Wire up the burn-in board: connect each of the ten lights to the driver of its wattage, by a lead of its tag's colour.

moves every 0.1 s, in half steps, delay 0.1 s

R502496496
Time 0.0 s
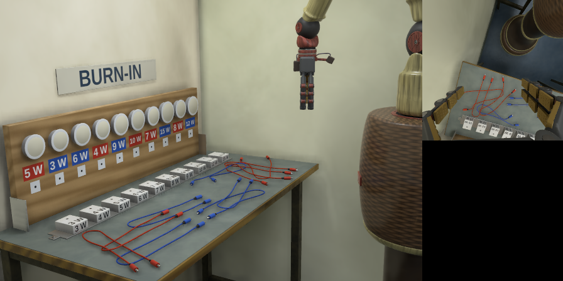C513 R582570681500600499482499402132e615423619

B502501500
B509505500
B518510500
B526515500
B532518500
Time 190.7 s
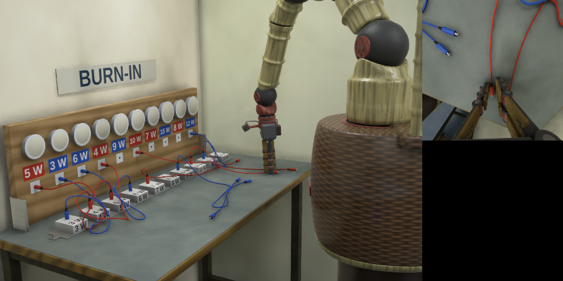C513 R551629689507600500500500600011e567467642

hold
hold
hold
hold
R502484496
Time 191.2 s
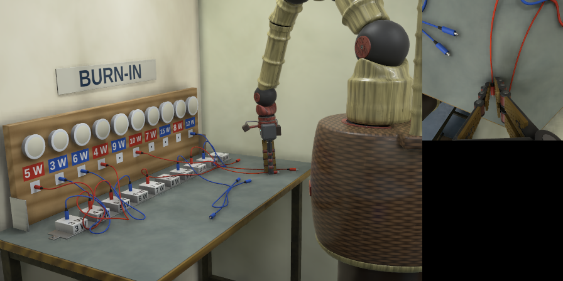C513 R551629689507600500500500600010e567467642

R501462498
R494426499499500502500
R485400494496502507500
R454392488490504515500
R420400479480506523500
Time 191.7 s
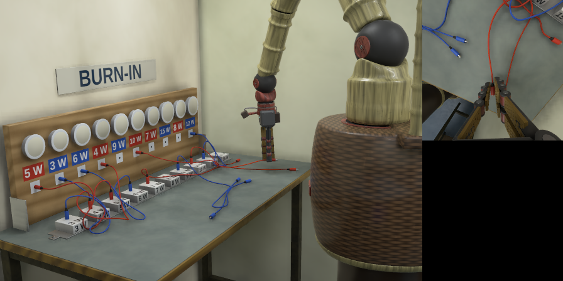C513 R548614688504600499501501600010e568458638

R388430475472506530500
R370460475465508538500
R365486472461510547500
R365494472464512558500
R371498466471516569500
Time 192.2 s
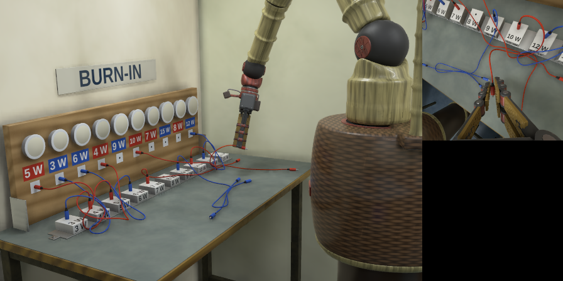C513 R514602682469591471503531595010e566459639

R378498465482520579500
R390498467497526580500
R405500469511530576500
R414500469521534571500
R421504470531536565500
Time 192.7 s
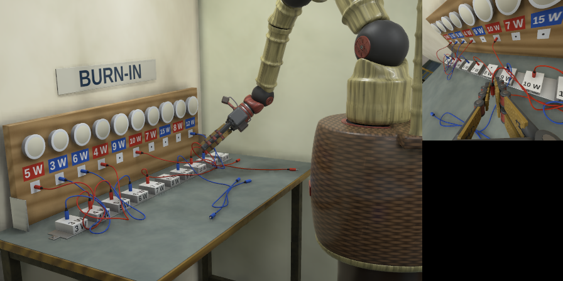C513 R489602675420557479500534594010e567470641

R426506473537538557500
R421510470541540550500
R413514468542540544500
R412526470536534531500
R420536472524524518500
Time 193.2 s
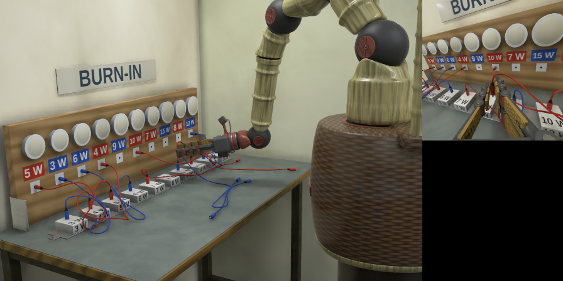C513 R467605668403516520522506597010e554490631

R443540480513512509500
R470538488
R491526495
R499512497
R500504496
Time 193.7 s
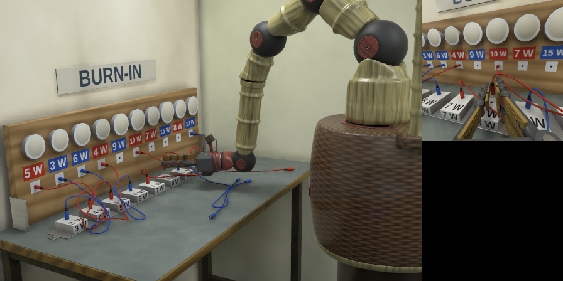C513 R457614665405508529529500596010e542507625

R500500496
Re527518463
hold
hold
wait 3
R500500496
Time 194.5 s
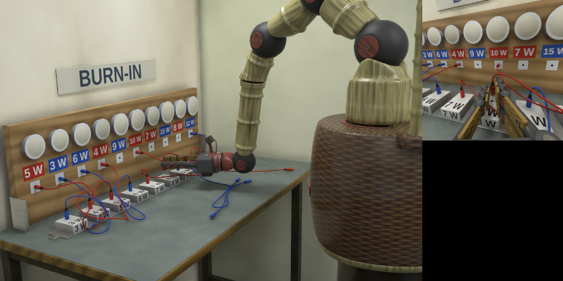C513 R457615665405509529529500596010e542507625

R499506493503500499500
R499510493
R500510496
R502508496
R504508497
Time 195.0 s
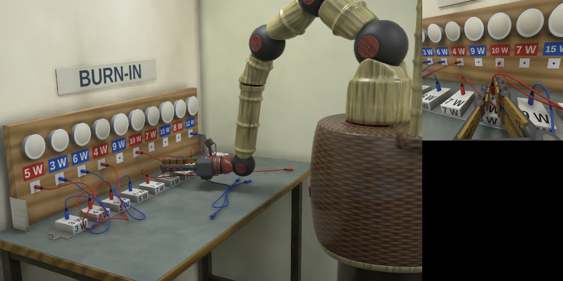C513 R456618664405509529529499596010e541510624

R504508497501502498500
R504510497
R505518496499500497500
R507526495497500496500
R508526493497500494500
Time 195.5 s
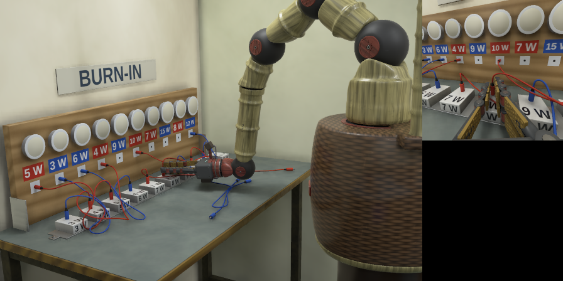C513 R456621664405508529529498596010e541513624

R508522493
hold
hold
hold
R505508496498500495500
R502494496
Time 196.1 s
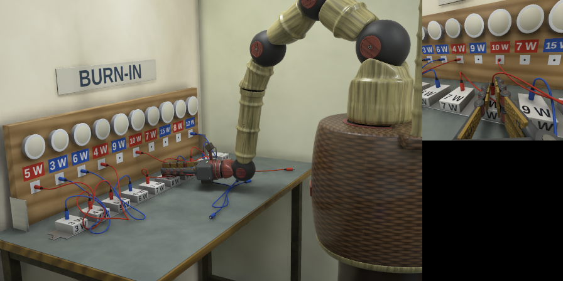C513 R456621664405508529529498596010e541514624

R501492498499500497500
hold
R504492497
hold
hold
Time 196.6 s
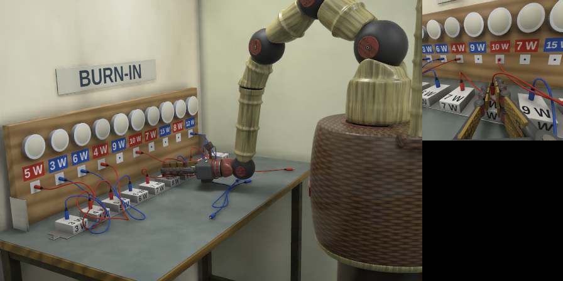C513 R456620664405509529529498596010e541512624

R504494497500500500510
hold
hold
R504496497
R501498498
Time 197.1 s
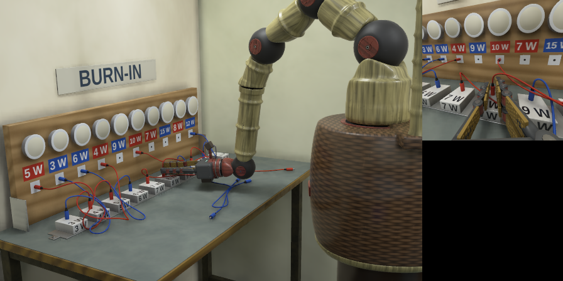C513 R457620664405509529529498596020e541512624

hold
hold
hold
hold
hold
R515496493
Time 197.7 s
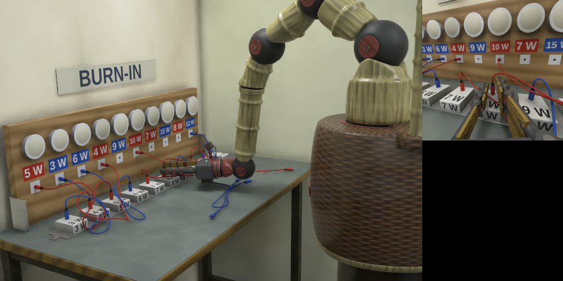C513 R456620664405509529529499596020e541512624

R534492489
R560484483496494495500
R572472480490484490506
R560454487480468478500
R540440494475452466500
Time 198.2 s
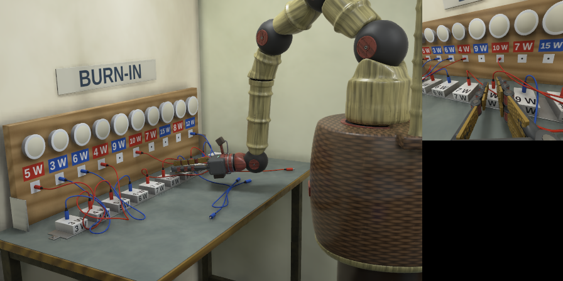C513 R469616660403519518519504598020e551500630

R525436505477446455500
R523446504480444448500
R525452505489446446500
R533458507496446445500
R542468507504446443500
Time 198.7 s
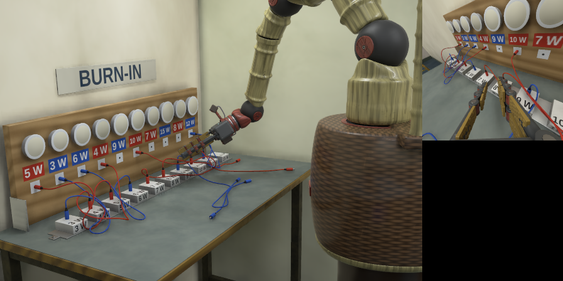C513 R475603661422556471478520596026e557473636

R550482509516444438500
R557496508527442437500
R564506508541438442500
R571512507550436450500
R575516505558434461500
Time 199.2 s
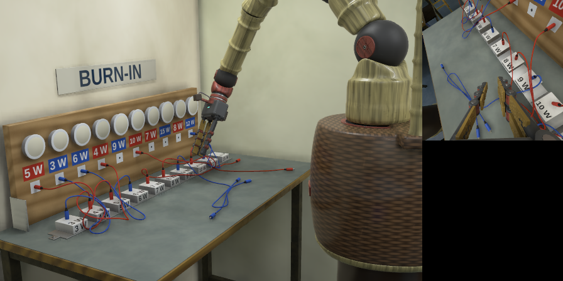C513 R489603663472588462446518582026e551464633

R579520502558434473500
R581526501555436482500
R581534501547440489500
R575546500534450491500
R567554502522464494500
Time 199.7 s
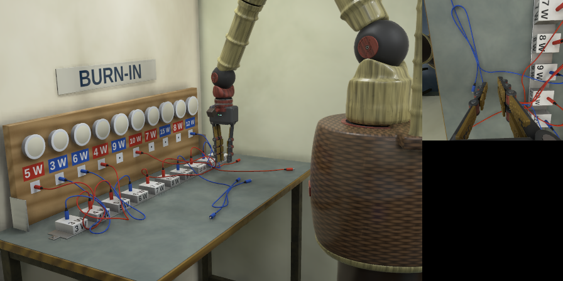C513 R511612664501600502410500544026e548454620

R546552503
R527542501504494497500
R509526500
R504510497
R502500496
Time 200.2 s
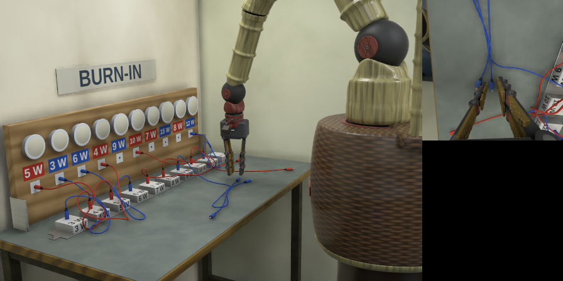C513 R517622665502600506407500536026e548459623

hold
hold
hold
hold
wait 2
R503510499500500500493
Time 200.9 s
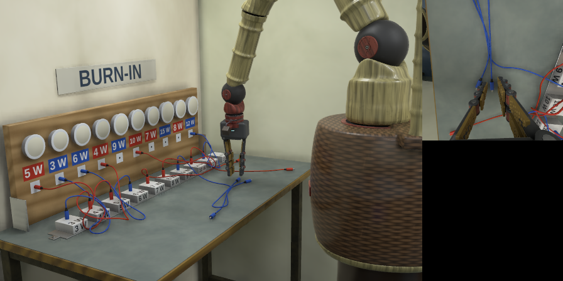C513 R517622665503600506407500536026e548459623

R503522499
R504530500
R502526501502500501500
R503518499
R501508498
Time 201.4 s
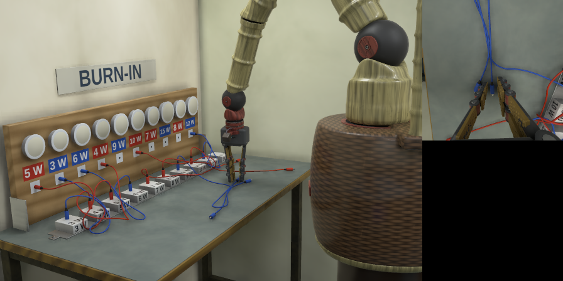C513 R518629665503600506407500536019e546465625

hold
hold
R501500498
R501500498500500500481
hold
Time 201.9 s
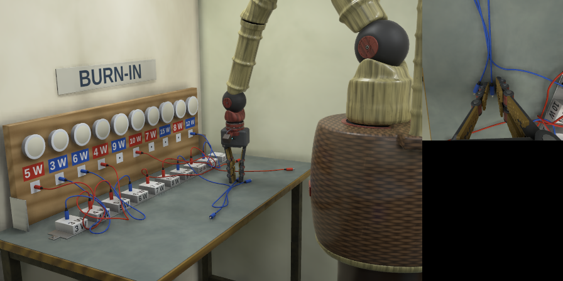C513 R518629665502600506407500536019e546465625

R504502497
hold
hold
hold
R504500497501500498500
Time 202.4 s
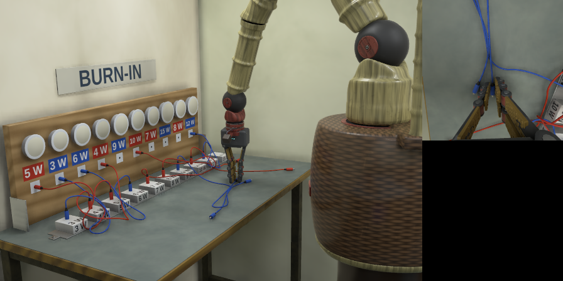C513 R517629665502600506407499536011e547465626

hold
hold
hold
hold
hold
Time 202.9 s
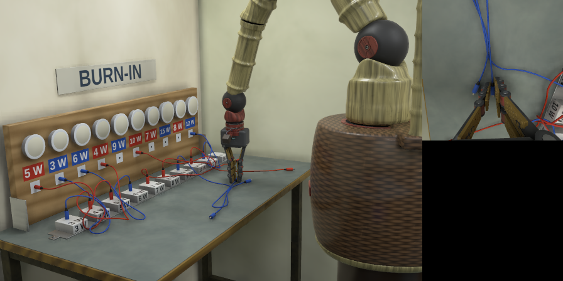C513 R517629665502600507407499536010e546465626

R504484497
R501464498500502500500
R497428505499508502500
R497404514494518503500
R494394545485540507500
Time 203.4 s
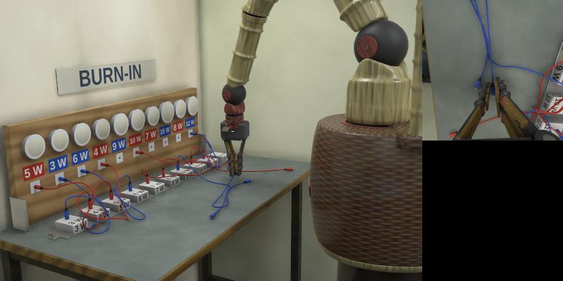C513 R517617667501600506409499542010e550456623

R490404572473562512500
R485430599463576521500
R485456610460578528500
R488478610460576540500
R488486605464572549500
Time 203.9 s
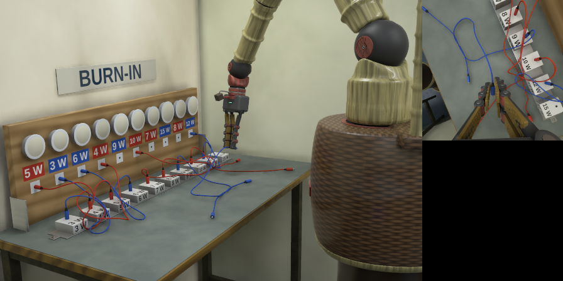C513 R513602690478596481449506586010e562459638

R490494597471568557500
R490496593478566565500
R491498587487566570500
R492500582497564572500
R491502575510562569500
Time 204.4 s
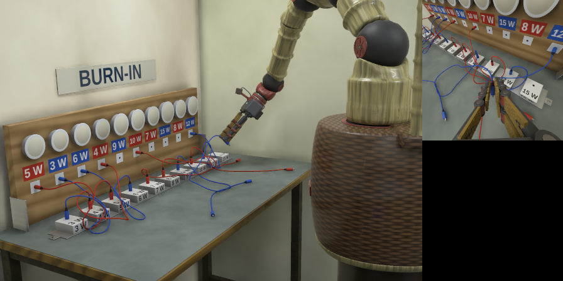C513 R510602714424564493499510600010e580477652

R489506569518560567500
R487510570524560564500
R484514575530560558500
R486524579528552545500
R487534577521536528500
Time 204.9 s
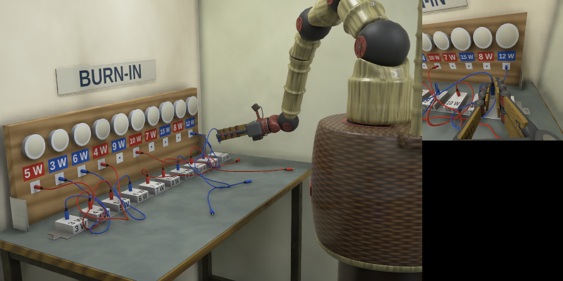C513 R505606733411517543544501590010e580503652

R491538561513520514500
R496538537
R500526513
R502514501500502500500
hold
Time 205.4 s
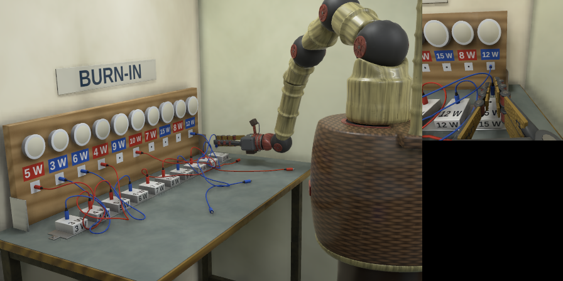C513 R504614742414509551551500586010e578517654

hold
hold
R501498498
hold
hold
hold
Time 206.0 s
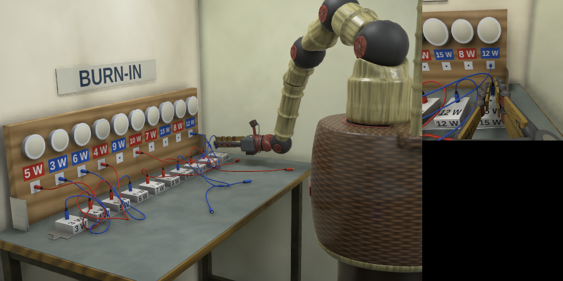C513 R504615742415509551551500586010e578519653

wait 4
R499496497
R497500494
R493502492502500501500
R493506492
R496506495e502532476
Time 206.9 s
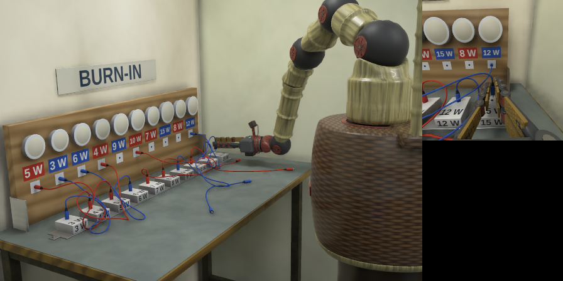C513 R502616741415508551551499586010e577520653

R500508496
R503508495501500498500
R504506497
R504508497
R502510496
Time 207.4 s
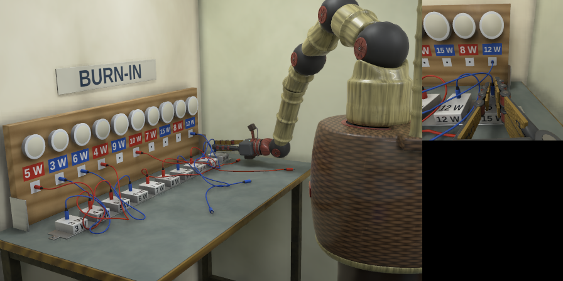C513 R502619741415509551551499586010e578524650

R503518495499502497500
R504526493497502496500
R505526491496500495500
R505526491
hold
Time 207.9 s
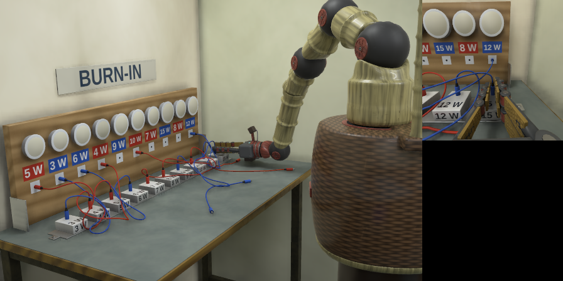C513 R502621741414508551551498586010e577527650

hold
hold
R503506495497502496500
R502494496498502499500
R501490498
hold
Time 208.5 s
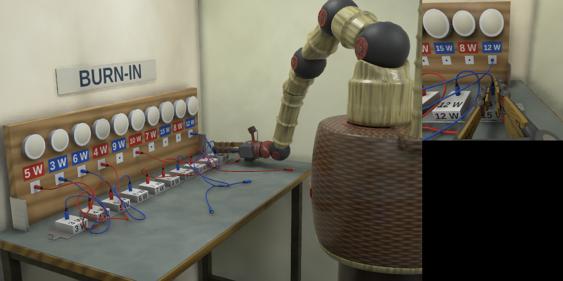C513 R502621741415508552552499586010e577526650

hold
hold
hold
R504492497502500501510
hold
R504494497
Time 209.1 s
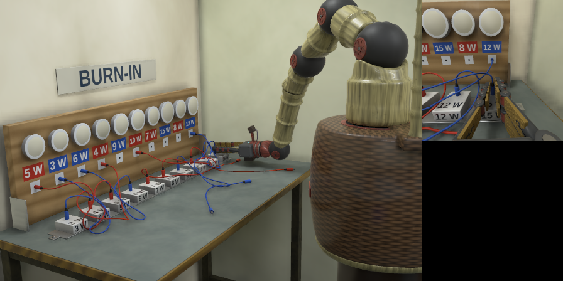C513 R502621741415509552552499585010e577525650

R503496499500500500500
hold
R499498497
hold
hold
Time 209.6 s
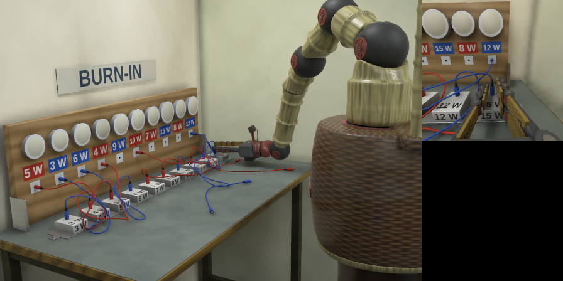C513 R502620741415508552552499586020e577526650

hold
hold
R515494490
R531492481
R557480467495496497500
R568466460487488491506
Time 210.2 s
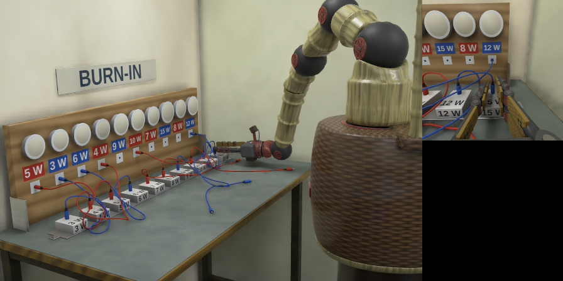C513 R505620739415508552552499585020e579524650

R559438466472476480500
R541422475460468469500
R526420469454464454500
R522436451453464445500
R530456441458466438500
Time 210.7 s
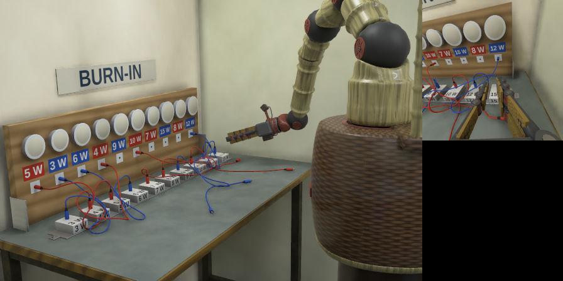C513 R518605729413542524533515593025e588486651

R544476440466470433500
R561494447473472428500
R584502464485474423500
R600512475495474422500
R608516470505474425500
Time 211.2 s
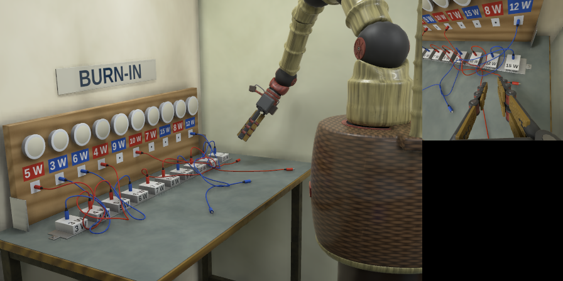C513 R530602717445583493523522595026e584469650

R604520456512472432500
R599524440517472441500
R591532434516474450500
R582544438513480464500
R569554449509486475500
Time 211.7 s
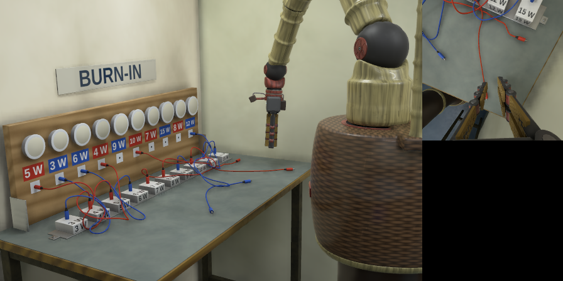C513 R555609706498600496508504600026e578459643

R548552467
R526544482501498494500
R511528492
R503514495
hold
